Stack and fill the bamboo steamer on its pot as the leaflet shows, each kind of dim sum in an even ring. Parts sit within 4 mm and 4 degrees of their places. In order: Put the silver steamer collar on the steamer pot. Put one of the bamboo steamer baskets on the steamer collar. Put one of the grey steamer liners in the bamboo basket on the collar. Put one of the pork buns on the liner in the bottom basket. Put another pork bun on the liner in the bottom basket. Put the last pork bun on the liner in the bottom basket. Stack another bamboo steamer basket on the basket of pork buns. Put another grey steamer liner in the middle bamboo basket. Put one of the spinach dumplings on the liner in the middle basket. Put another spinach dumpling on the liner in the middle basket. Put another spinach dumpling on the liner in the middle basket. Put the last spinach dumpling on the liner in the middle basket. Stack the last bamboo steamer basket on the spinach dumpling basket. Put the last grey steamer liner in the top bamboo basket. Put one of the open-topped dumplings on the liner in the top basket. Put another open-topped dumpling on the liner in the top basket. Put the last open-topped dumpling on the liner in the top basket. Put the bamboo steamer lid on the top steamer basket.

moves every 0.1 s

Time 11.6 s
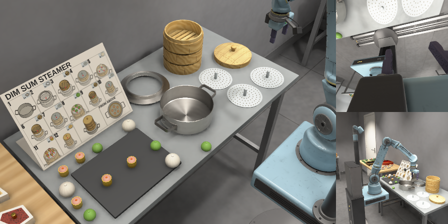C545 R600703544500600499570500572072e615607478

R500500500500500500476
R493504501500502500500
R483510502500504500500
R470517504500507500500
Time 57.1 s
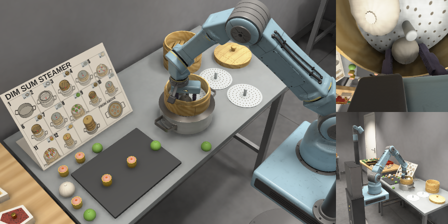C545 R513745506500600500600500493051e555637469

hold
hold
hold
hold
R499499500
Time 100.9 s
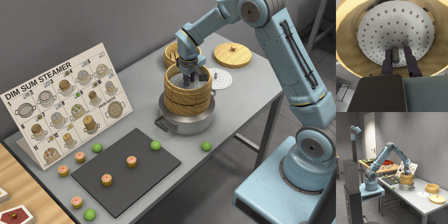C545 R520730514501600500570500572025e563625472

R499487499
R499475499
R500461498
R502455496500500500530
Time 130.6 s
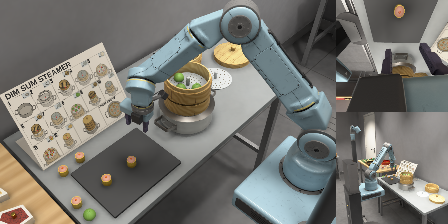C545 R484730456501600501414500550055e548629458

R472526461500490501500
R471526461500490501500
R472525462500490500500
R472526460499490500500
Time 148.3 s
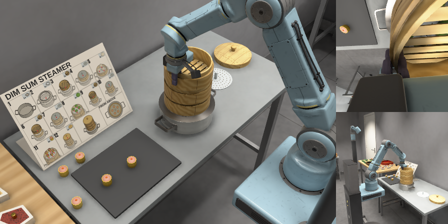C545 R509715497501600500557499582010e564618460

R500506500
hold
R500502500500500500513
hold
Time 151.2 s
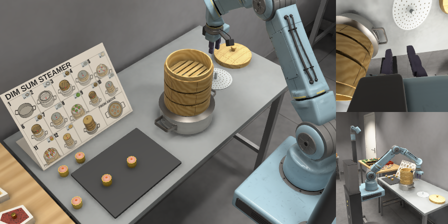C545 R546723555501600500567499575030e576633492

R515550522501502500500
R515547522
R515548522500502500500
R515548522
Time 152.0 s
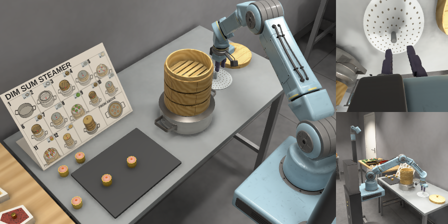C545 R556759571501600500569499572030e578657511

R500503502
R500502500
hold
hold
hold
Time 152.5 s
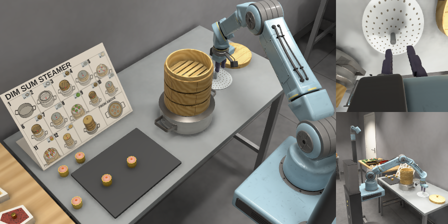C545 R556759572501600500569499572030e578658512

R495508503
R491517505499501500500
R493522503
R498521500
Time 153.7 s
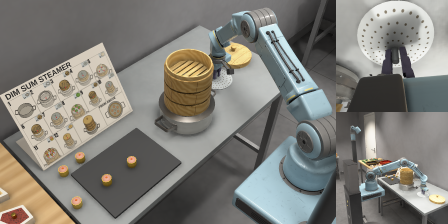C545 R554771573501600499570500571013e576668515

hold
hold
R500499500500500500495
R500492500
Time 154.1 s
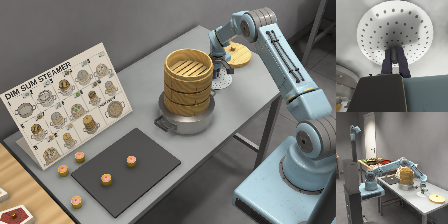C545 R554771573501600499570500571011e576668515

R499481499
R498467498
R496457495
R494450492
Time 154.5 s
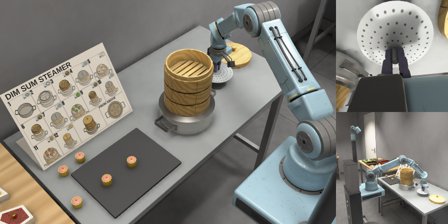C545 R554758572501600500570500571011e576659512

R492449489
R492449488
R492449488500499499500
R492449488
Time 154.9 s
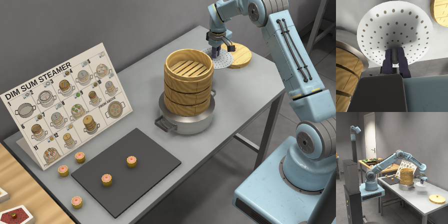C545 R550735567501600500570499572011e577644502

R492450488
R492449488
R492450488
R490453486
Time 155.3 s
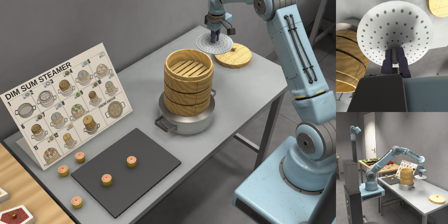C545 R547713562501600500570499572011e577633493

R488457483
R484468475
R479481467
R474489460
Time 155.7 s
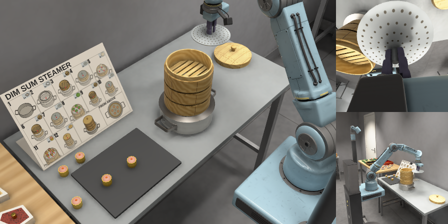C545 R540699551501600500570499572011e577625483

R472492456
R472493454
R473494455
R474497457
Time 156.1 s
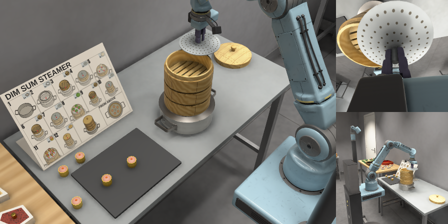C545 R530696533501600500570499572011e574618470

R476502460
R479507467
R485510476
R491508486
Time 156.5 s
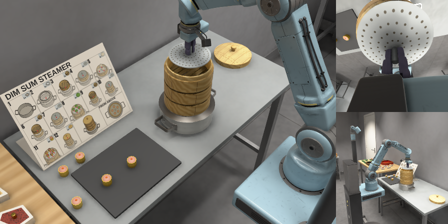C545 R520699517501600500570499572011e572616464

R496504493
hold
hold
R500500500
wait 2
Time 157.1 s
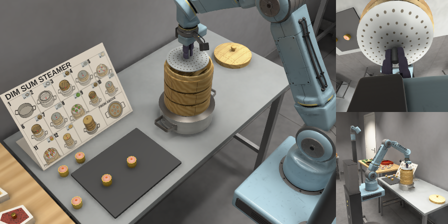C545 R519700515501600500570499572011e571616463

R503510499500500501500
R505520498
R503526499
R501528500
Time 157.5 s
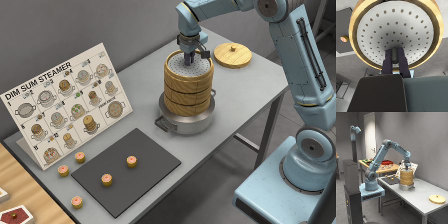C545 R520707514500600500570500572011e571617465

R500524500
R500517500
R500511499
R500508499
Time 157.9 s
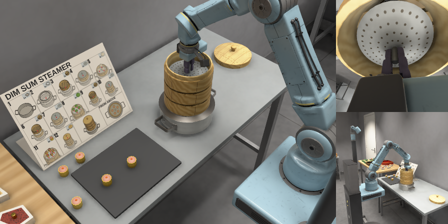C545 R520716514501600500570500572011e568620467

R500504500
R500502500500500500513
hold
hold
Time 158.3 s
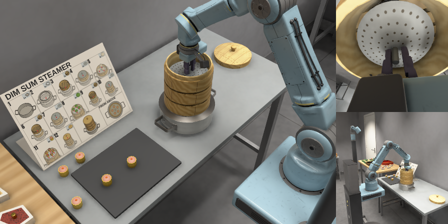C545 R520716514501600500570500572024e568620468

hold
hold
R500499500
R499496499
R499486499
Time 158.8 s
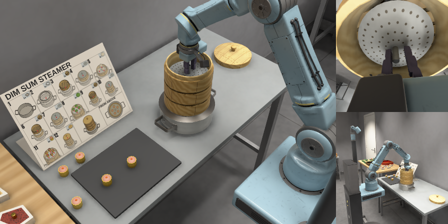C545 R520715514501600500570500572025e568620467

R499474499
R499461498
R496455495499500500523
R489458486
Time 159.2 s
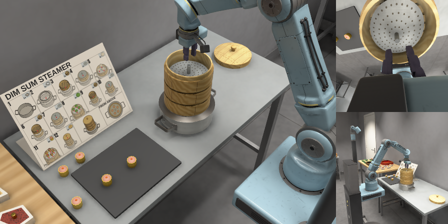C545 R519698512500600499570500572033e572615462

R482471476
R475488468
R472503463
R469514459500500500500
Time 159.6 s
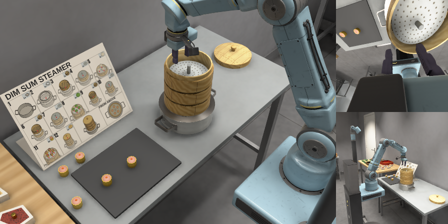C545 R508694498500600499570500572048e571614456

R469519458
R470522458
R471523461
R474530464
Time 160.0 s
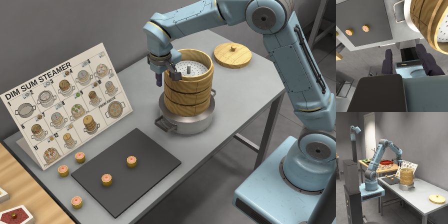C545 R495704480500600500570500572048e562616451

R478537470
R480542472
R480544472
R480545472
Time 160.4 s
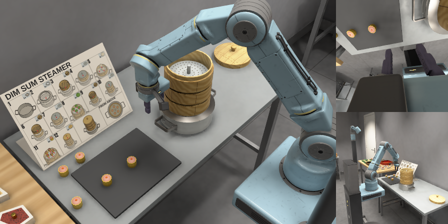C545 R486723467501600500570500572048e551624449

R481545473
R480545473
R480544473
R480544472
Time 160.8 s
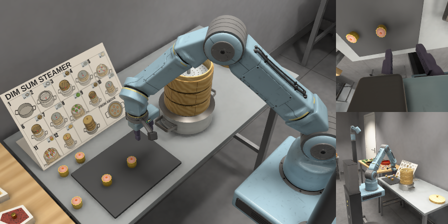C545 R478743455501600500570500572048e537635445

R481543473
R484537477
R488529483
R492517490
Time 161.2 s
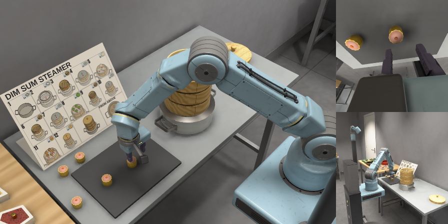C545 R472757446501600500570500572048e527647440

R496509494
R498503497
hold
hold
hold
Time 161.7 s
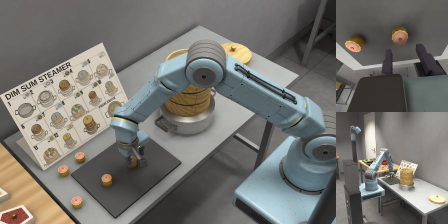C545 R471759445500600500570500572048e526649439

R496508505
R492517509
R493521508
R496519504
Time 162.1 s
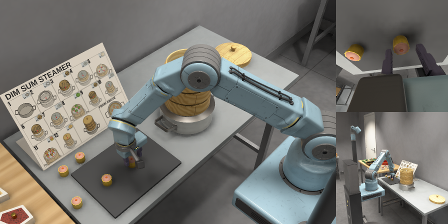C545 R468764448501600500569500572048e523654441

R499514502
R500510501500501500491
R501505501
R501502501500500500500
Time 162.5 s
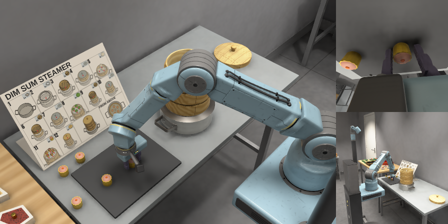C545 R468769448500600500570500571038e521658441

hold
hold
R500500500500500500495
hold
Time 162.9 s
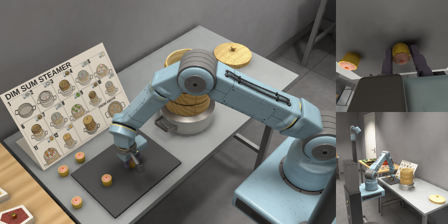C545 R468769449500600500570500572037e521657442

hold
hold
R500500500500500500497
hold
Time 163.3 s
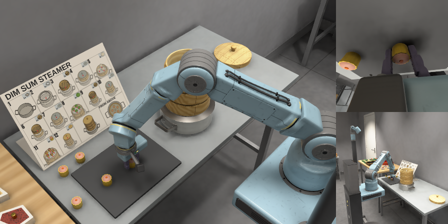C545 R468769449500600500570500572032e521657442

hold
hold
hold
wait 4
R501492500
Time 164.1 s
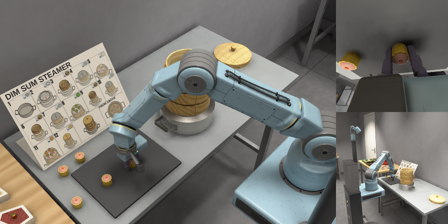C545 R468769449501600500570500572031e521657442

R502482502
R507470507500499500500
R512462514
R518458519
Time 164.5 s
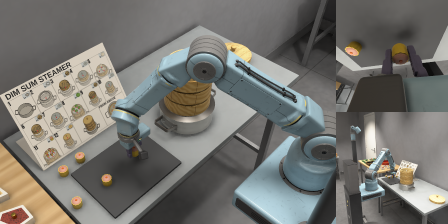C545 R472755453500600500569500572031e527648443

R521458522
R522458523
R523458523
R523458523
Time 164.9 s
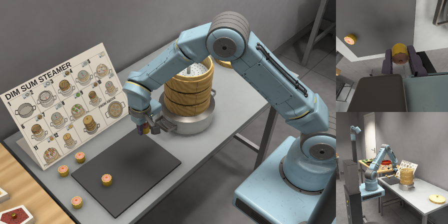C545 R482737463500600500569500572031e539634447

R522458524
R522459523
R522458523
R522458523
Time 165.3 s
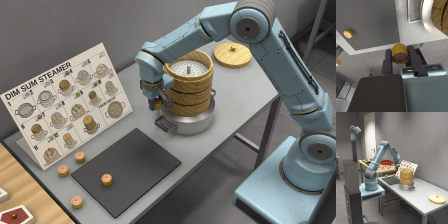C545 R492718473500600500569500572031e553622450

R523459524501500499500
R523462524
R524465525
R528470529
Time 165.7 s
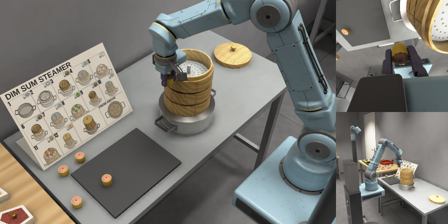C545 R502702484501600500570499572031e565615451

R532476532
R532487533
R530497531
R524506525
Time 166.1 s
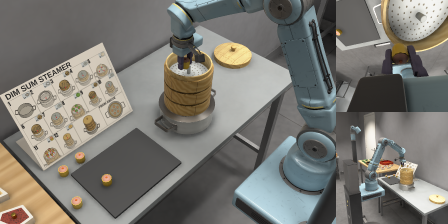C545 R514697496501600500570499572031e573612454

R518509519
R511508511
R506505505
hold
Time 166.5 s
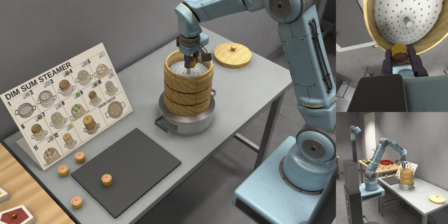C545 R520700502501600500570499572031e575612456

R501500501
R500500501
hold
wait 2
R501510498
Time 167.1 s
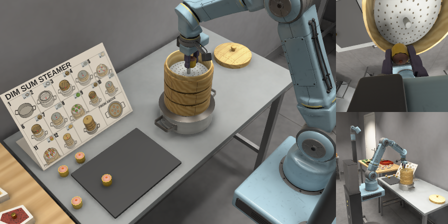C545 R520700502501600500570499572031e574612456

R502520497500500501500
R502527498
R501527499
R500523499
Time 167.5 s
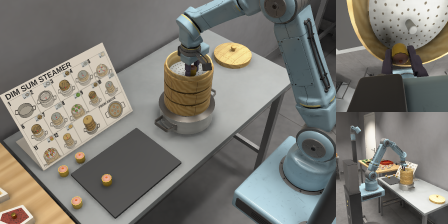C545 R521711502500600500570500572031e572614459

R500517500
R501510500
R500507500
R500504500
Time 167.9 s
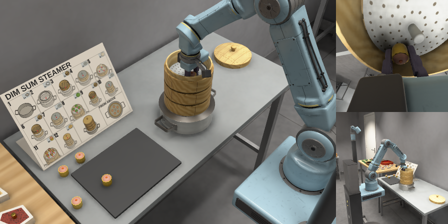C545 R521716502500600500570500572031e570616461

R500502500500500500510
hold
hold
hold
